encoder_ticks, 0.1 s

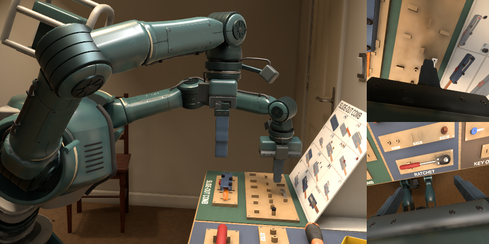R joints 144 39 -117 95 -50 98 -132, 414 -202 251, 0 0 -100, 0 -100 0, 110. L joints 106 26 -110 64 101 -90 -53, 585 227 57, 0 17 -99, 100 4 1, 0. Torso joints 256. Base. Camera 403 -1007 432, -7 98 -18, 100 8 2
3682,2496,719,3125,1478,3162,548,110,3255,2341,794,2775,3196,1020,1446,0,256,0,0,2048

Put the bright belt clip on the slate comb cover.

3682,2496,719,3125,1478,3162,549,110,3258,2351,797,2787,3197,1019,1448,0,256,0,0,2048
